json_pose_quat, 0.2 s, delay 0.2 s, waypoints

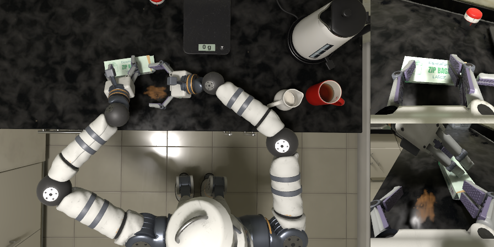R 528 215 45, 3 88 -47, 100 -3 0, 120. L 595 313 52, 76 8 -64, 21 -97 12, 75. Camera 385 110 959, 2 -2 -100, 1 -100 2
{"right": {"position": [0.528, 0.215, 0.045], "rotation": [0.357, -0.614, -0.599, -0.369], "gripper": 0.120}, "left": {"position": [0.595, 0.313, 0.052], "rotation": [0.011, 0.897, 0.120, 0.424], "gripper": 0.075}}

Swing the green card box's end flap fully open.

{"right": {"position": [0.529, 0.204, 0.032], "rotation": [0.360, -0.612, -0.599, -0.370]}, "left": {"position": [0.596, 0.314, 0.048], "rotation": [0.008, 0.897, 0.119, 0.425]}}
